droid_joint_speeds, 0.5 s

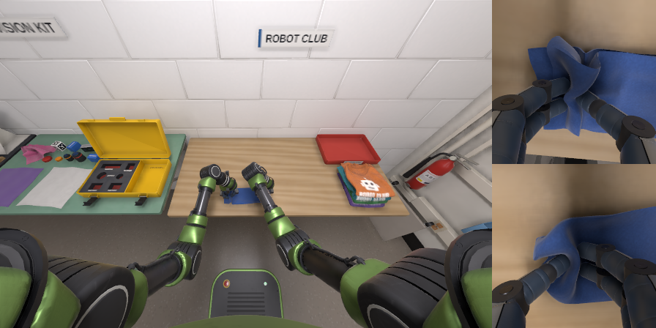R joints -23 18 77 -39 -107 -77, 539 -97 19, 0 1 -100, -4 100 1, 7, tips 0 -12 146, 12 11 147, -12 11 147. L joints -8 11 86 39 -89 102, 536 92 20, 1 0 -100, 4 -100 0, 6, tips 0 11 147, 12 -12 148, -12 -13 148. Torso joints 657. Base. Head 0 52. Camera 107 1 856, 61 0 -79, 0 -100 0

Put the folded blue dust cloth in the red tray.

[0.00, 0.00, 0.00, 0.00, 0.00, 0.00, 1.00, 0.000, -0.004, -0.001, 0.000, -0.012, 0.000, 0.000, -0.011, 0.000, 0.00, 0.01, -0.01, 0.00, 0.00, 0.00, 1.00, 0.000, -0.021, -0.012, 0.000, 0.015, -0.008, 0.000, 0.014, -0.007, 0.000, 0.000, 0.000, 0.000, 0.00, 0.00]
